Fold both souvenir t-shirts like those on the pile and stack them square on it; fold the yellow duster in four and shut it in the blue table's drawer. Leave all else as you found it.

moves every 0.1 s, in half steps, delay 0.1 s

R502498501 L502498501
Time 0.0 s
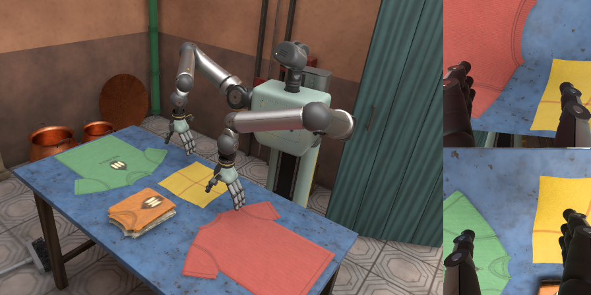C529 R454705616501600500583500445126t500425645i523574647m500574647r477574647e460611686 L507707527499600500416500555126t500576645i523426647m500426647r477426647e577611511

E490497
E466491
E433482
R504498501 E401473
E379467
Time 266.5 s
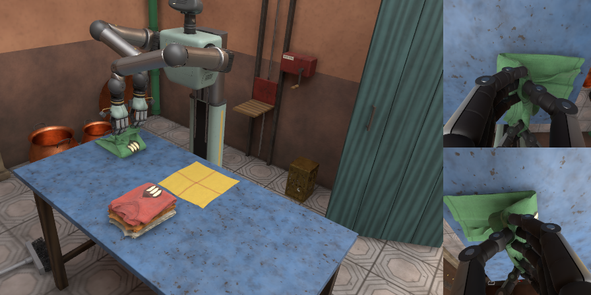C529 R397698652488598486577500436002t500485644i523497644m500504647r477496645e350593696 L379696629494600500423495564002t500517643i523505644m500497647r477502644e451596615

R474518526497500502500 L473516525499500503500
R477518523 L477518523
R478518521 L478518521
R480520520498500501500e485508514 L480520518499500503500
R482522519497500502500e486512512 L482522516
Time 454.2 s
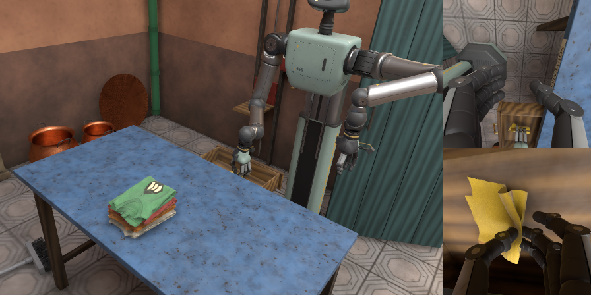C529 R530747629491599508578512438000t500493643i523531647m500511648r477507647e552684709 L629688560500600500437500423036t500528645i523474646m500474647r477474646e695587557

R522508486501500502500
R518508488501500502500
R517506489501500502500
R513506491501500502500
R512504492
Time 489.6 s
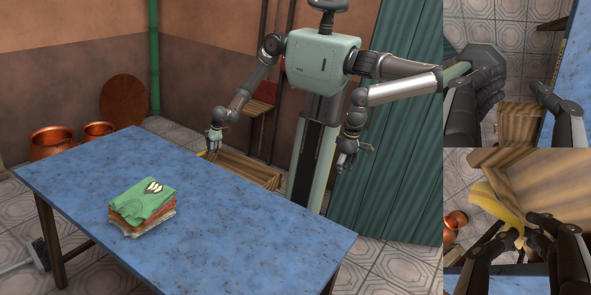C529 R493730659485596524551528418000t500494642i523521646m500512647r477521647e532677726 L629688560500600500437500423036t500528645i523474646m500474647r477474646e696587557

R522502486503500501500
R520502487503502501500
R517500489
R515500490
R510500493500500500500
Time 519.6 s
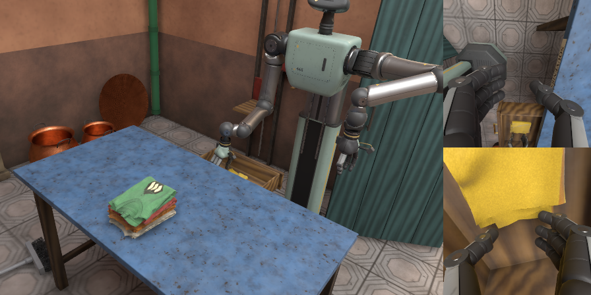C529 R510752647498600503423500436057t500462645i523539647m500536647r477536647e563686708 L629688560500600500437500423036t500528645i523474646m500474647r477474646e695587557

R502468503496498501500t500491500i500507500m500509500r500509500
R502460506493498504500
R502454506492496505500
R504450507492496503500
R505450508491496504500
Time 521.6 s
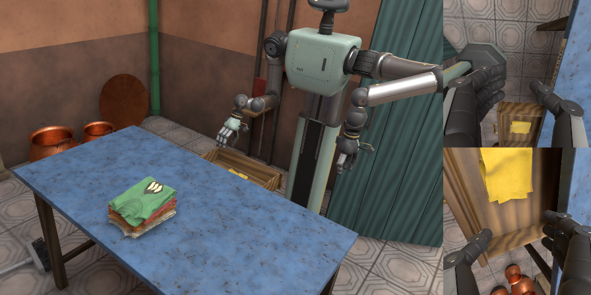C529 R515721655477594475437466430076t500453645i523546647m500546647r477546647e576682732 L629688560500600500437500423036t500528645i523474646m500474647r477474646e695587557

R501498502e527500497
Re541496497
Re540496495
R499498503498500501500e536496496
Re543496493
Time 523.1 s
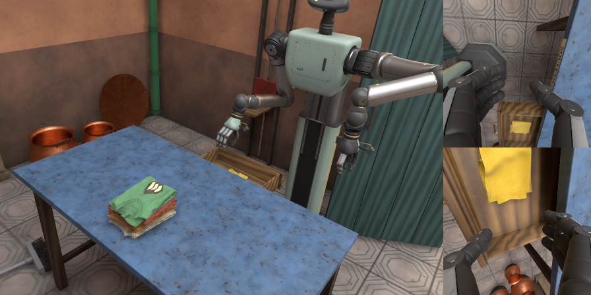C529 R515721655477594475437466430076t500453645i523546647m500546647r477546647e594679728 L629688560500600500437500423036t500528645i523474646m500474647r477474646e695587557

R506500506497498502500t500505500i500495500m500496500r500496500
R517500511493498504500t500508500i500492500m500492500r500492500
R524500515492498505500t500511500i500490500m500490500r500490500
R528500517492498505500t500512500i500489500m500489500r500489500e510478563
R529500519491498508500t500512500i500488500m500489500r500489500e489472593
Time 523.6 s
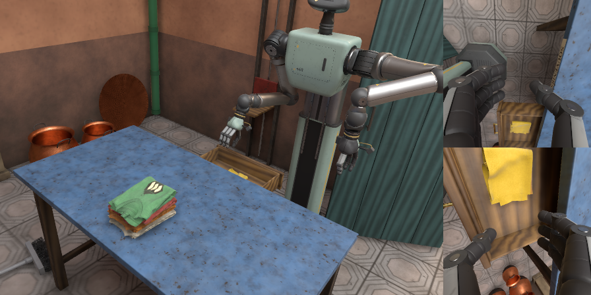C529 R518721657474592470439460431060t500461645i523537647m500538647r477537647e600677730 L629688560500600500437500423036t500528645i523474646m500474647r477474646e695587557

R532502520488498508500t500505500i500497500m500497500r500497500e482462607
R534502519487498509500t500509498i500495499m500495499r500495499e487454597
R536502519487498509500t500502500i500498500m500497500r500497500e490448590
R539502520488498510500t500504500i500495500m500495500r500495500e509448568
R539502520486498512500t500505500i500498500m500497500r500497500
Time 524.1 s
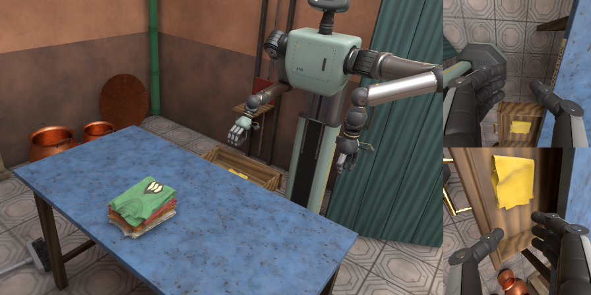C529 R527721662467586461444448435041t500471644i523528646m500529647r477529647e597666757 L629688560500600500437500423036t500528645i523474646m500474647r477474646e695587557

R539504522486498512500t500516496i500492498m500492498r500492498
R539506522486498512500t500501500i500499500m500498500r500499500
R540508521486498512500t500497501
R540508521486500512500r500502501
R545512521486500512500
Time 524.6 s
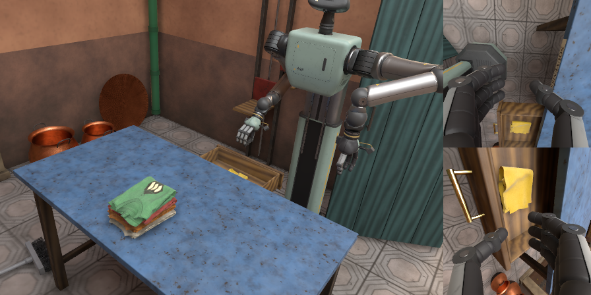C529 R538723667459576450451435442032t500476644i523525646m500525646r477525646e607651767 L629688560500600500437500423036t500528645i523474646m500474647r477474646e695587557

R548520521488498510500
R545526521488498508500e509468518
R544532519488498508500e480482528
R539534515489498509500e474494522
R532536512488498510500e487502506
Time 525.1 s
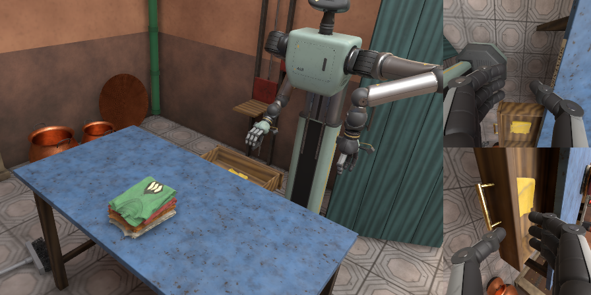C529 R550729672453566441459425449034t500474645i523525646m500525647r477525647e611641772 L629688560500600500437500423036t500528645i523474646m500474647r477474646e695587557

R522534505488500508500e498510494
R514536500492500505500
R511538498493500504500
R509540499495500503500
R506540498495500503500
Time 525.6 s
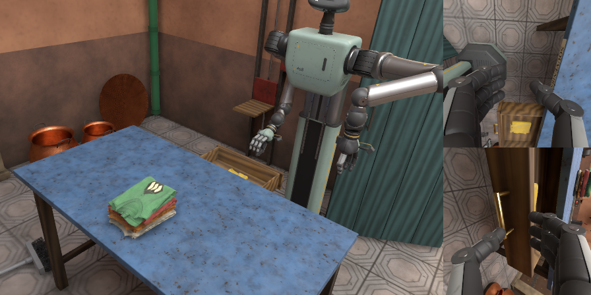C529 R556739672449557436464418456034t500474645i523525646m500525647r477525647e609644771 L629688560500600500437500423036t500528645i523474646m500474647r477474646e695587557

R504538499495500503500
R503532501495500503500
R501528502495500503500
R497524499
R495518496
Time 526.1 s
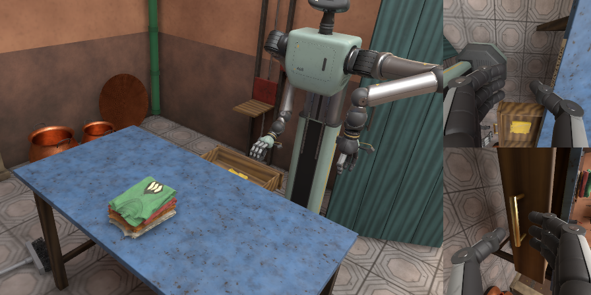C529 R557748672447553434467415459034t500474645i523525646m500525647r477525647e608651766 L629688560500600500437500423036t500528645i523474646m500474647r477474646e695587557

R493514493
R491512489
R487510487
R487510487
R487508487
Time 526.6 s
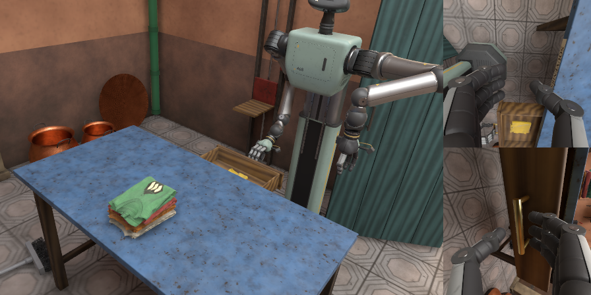C529 R554752668447553434467415459034t500474645i523525646m500525647r477525647e606655763 L629688560500600500437500423036t500528645i523474646m500474647r477474646e695587557

R488506489
R488504489
R488502489
hold
R497500499
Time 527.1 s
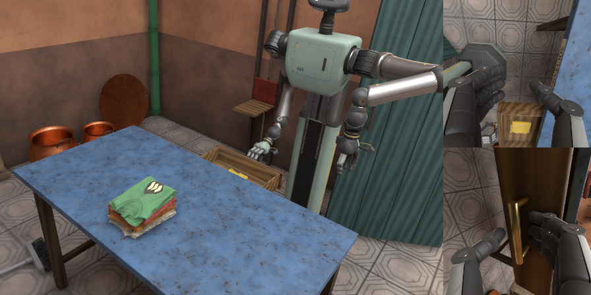C529 R551753665447553434467415459034t500474645i523525646m500525647r477525647e605658761 L629688560500600500437500423036t500528645i523474646m500474647r477474646e695587557

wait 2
Rt500501500i500499500m500499500r500499500
Rt500504500i500496500m500496500r500495500
Rt500505500m500495500
Rt500505500i500496500m500495500r500495500
Rt500505500i500496500m500495500r500495500
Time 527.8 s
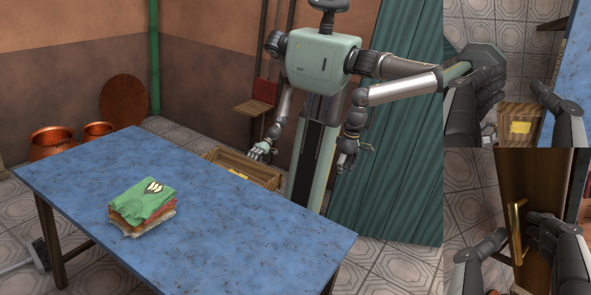C529 R551753664447553434467415459027t500477645i523522646m500521647r477521647e605658761 L629688560500600500437500423036t500528645i523474646m500474647r477474646e695587557

Rt500505500i500496500m500495500r500495500
Rt500505500i500496500m500495500r500495500
Rt500505500i500496500m500495500r500495500
Rt500505500i500496500m500495500r500495500
Rt500505500i500496500m500495500r500495500
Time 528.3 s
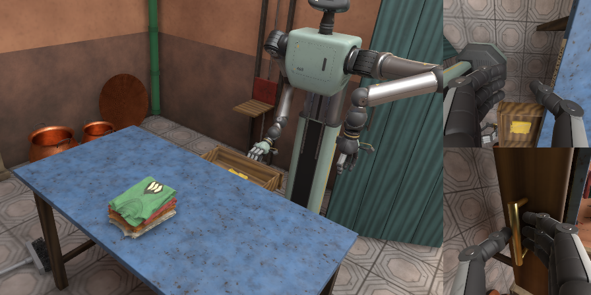C529 R551753665447553434467415459013t500484645i523516646m500514647r477514647e605658761 L629688560500600500437500423036t500528645i523474646m500474647r477474646e695587557

Rt500505500i500496500m500495500r500495500
Rt500505500i500496500m500495500r500494500
Rt500505500i500495500m500495500r500494500
Rt500505500i500495500m500495500r500495500
R499500503t500499500i500495500
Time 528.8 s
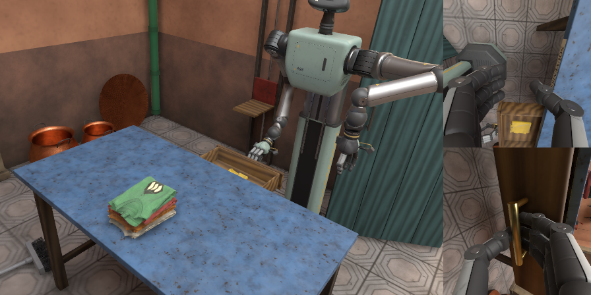C529 R551753665447553434467415459000t500490645i523510646m500507647r477507647e605658761 L629688560500600500437500423036t500528645i523474646m500474647r477474646e695587557

Rt500499500i500495500
Rt500504499i500499500m500498499r500498499
R501502502t500515494i500496498m500493497r500493497
Rt500523488i500491495m500488494r500488494
Rt500525485i500489494m500486493r500487493
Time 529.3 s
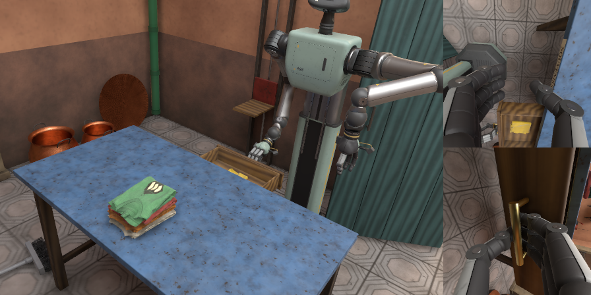C529 R551754665447553434467415459000t500493645i523505646m500506647r477503646e605659761 L629688560500600500437500423036t500528645i523474646m500474647r477474646e695587557

Ri500492496
Rm500484493r500489495
hold
hold
Rm500484492
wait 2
R501496504
R499496503
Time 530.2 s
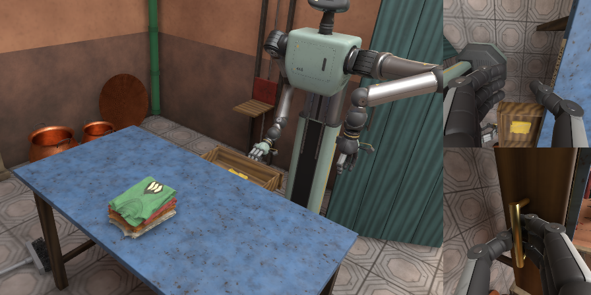C529 R551754664447553434467415459000t500495643i523501644m500507647r477500645e604659760 L629688560500600500437500423036t500528645i523474646m500474647r477474646e695587557

R497496499498500501500
R494496494
R491496489498500501500
R487496487i500497499
R483494482498500501500
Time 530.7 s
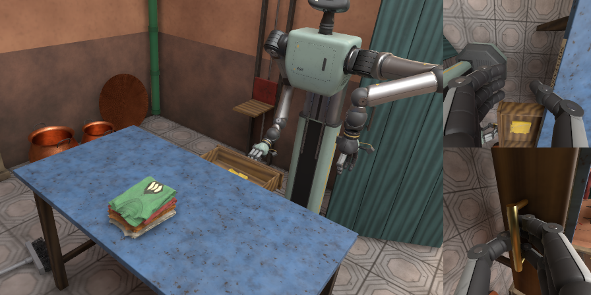C529 R550754663447552433467415459000t500496643i523496641m500507647r477492641e604660759 L629688560500600500437500423036t500528645i523474646m500474647r477474646e695587557

R478494474497500502500
R471494467
R470494465497500502500
R469494463
R469492463497500502500
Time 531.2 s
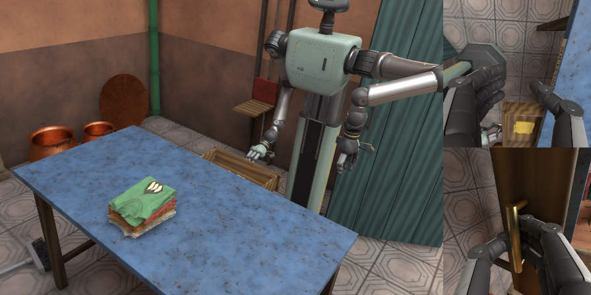C529 R545755657446550432469414461000t500496643i523495641m500507647r477491641e602663756 L629688561500600500437500423036t500528645i523474646m500474647r477474646e695587557

R468492461495500503500
R465492461
R464492459497502502500
R464492459495502503500
R464492459496500505500
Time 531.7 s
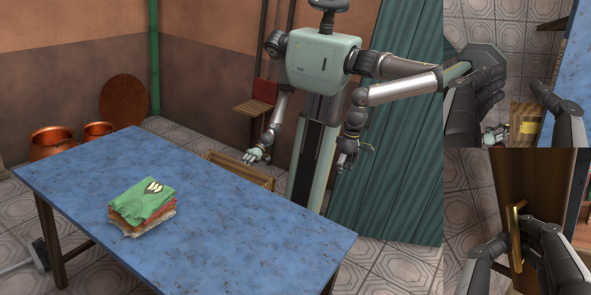C529 R538755648445548431470412463000t500496643i523495641m500506646r477491641e598669751 L629688560500600500437500423036t500528645i523474646m500474647r477474646e695587557

R463492458496500505500
R464492459
R464492459495500503500
R464492459
R464490459495500503500
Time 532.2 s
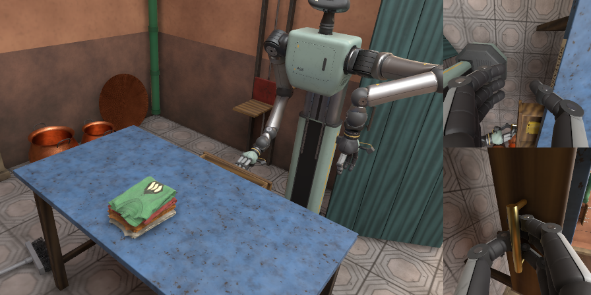C529 R531755639444545430472411465000t500496643i523495641m500507646r477491641e594674744 L629688560500600500437500423036t500528645i523474646m500474647r477474646e695587557

R464490459
R462492460495502503500
R463492462
R465490465495500503500
R466490467
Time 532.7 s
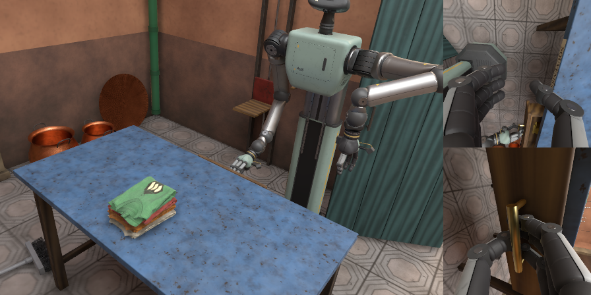C529 R524755630444542429474409467000t500496643i523495641m500506646r477491641e590678737 L629688560500600500437500423036t500528645i523474646m500474647r477474646e695587557

R469492468
R470492469497502502500
R472492473
R475490476497500502500
R476490478495500503500
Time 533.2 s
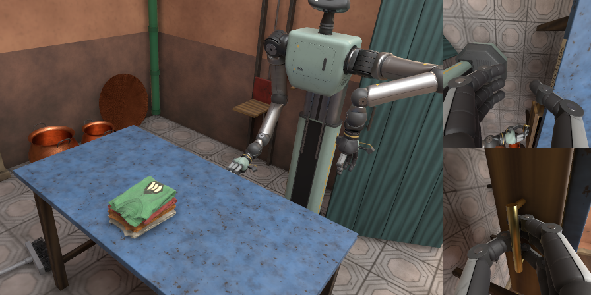C529 R519755624443541429474409468000t500496643i523495641m500507646r477491641e586681731 L629688560500600500437500423036t500528645i523474646m500474647r477474646e695587557

R477492479
R479492483
R484490487
R486490490
hold
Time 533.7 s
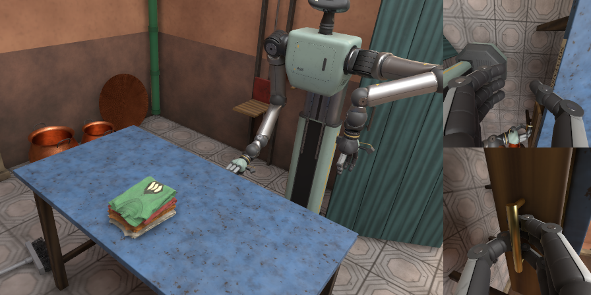C529 R517755620443539428475408470000t500496643i523495641m500506646r477491641e584682728 L629688560500600500437500423036t500528645i523474646m500474647r477474646e695587557

hold
hold
R487492492
R485492488
R482492488
R480490484
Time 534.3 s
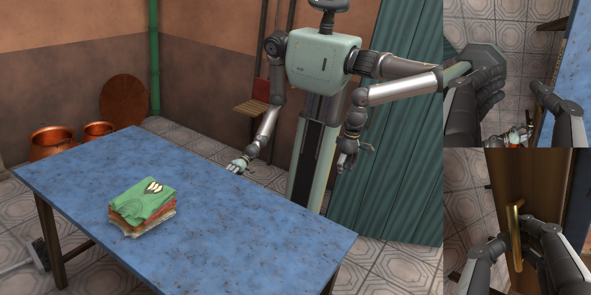C529 R516755619443539428475408470000t500496643i523495641m500507646r477491641e583682728 L629688560500600500437500423036t500528645i523474646m500474647r477474646e695587557

R479490483
R479490483
R479492483
R480490484
R481490486
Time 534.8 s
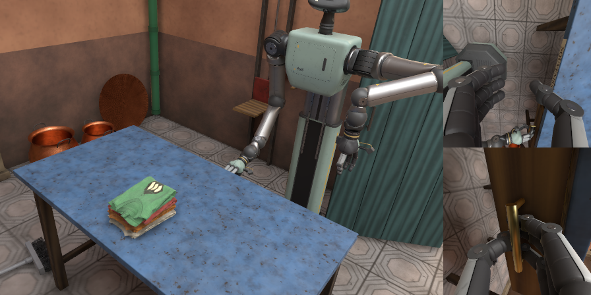C529 R513755616443539428475408470000t500496643i523495641m500507646r477491641e581683725 L629688560500600500437500423036t500528645i523474646m500474647r477474646e695587557

R481490486
R482490488
R483490489
R485490491
R485490491
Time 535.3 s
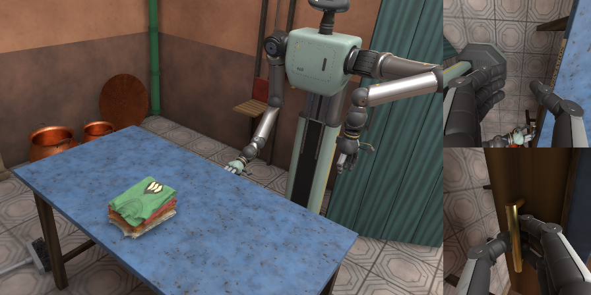C529 R512755615443539428475408470000t500496643i523495641m500506646r477491641e580684723 L629688560500600500437500423036t500528645i523474646m500474647r477474646e695587557

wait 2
R489490495t500517490i500503501m500487495r500503501
R492490498t500501497i500515504m500500499r500516505
R495492503t500482501i500525505m500513500r500530506
R499492506t500481502i500527504m500520501r500525504
R503496508t500477502m500520501r500517501
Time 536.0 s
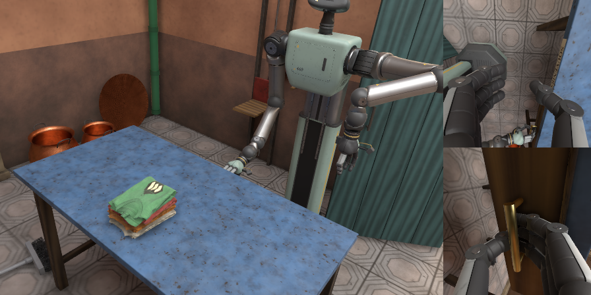C529 R512754615443539428476408470000t500492643i523507644m500508645r477505645e580683724 L629688560500600500437500423036t500528645i523474646m500474647r477474646e695587557

R501496504t500486501i500516502m500517501r500516501
R498498501i500513501m500514501
R498498501i500512501m500512501
Rt500499500i500510501r500506501
R497496499i500509502m500508502
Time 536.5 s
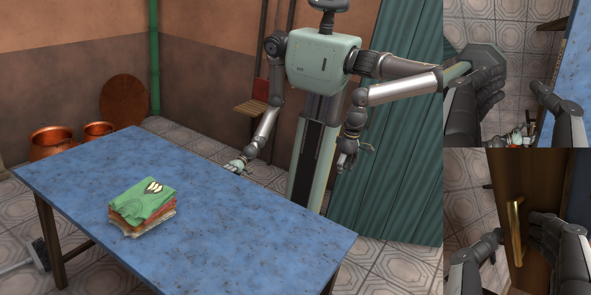C529 R513754616443539428476408470038t500471645i523526646m500527645r477525646e581683725 L629688560500600500437500423036t500528645i523474646m500474647r477474646e695587557

Ri500507502r500504501
R497494499
Rm500505502
R497496499m500504501r500501500
Ri500504501m500503501
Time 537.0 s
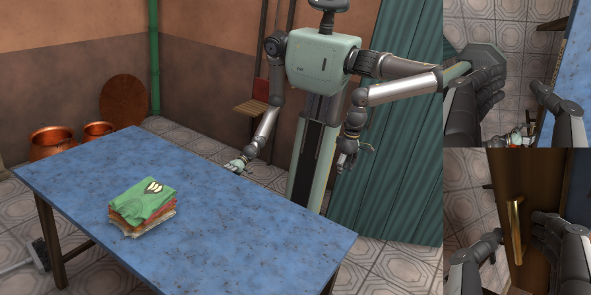C529 R513754617443538428476408470042t500471645i523530647m500530647r477529647e581683725 L629688560500600500437500423036t500528645i523474646m500474647r477474646e695587557

R497498499i500503501m500502501r500499500
R498498501r500498500
Ri500502501m500501501
R501498502m500501501
Ri500501501m500500501r500499500
R503500505i500500501
R505498508
R509498511i500498499m500498499
R510496512i500497499
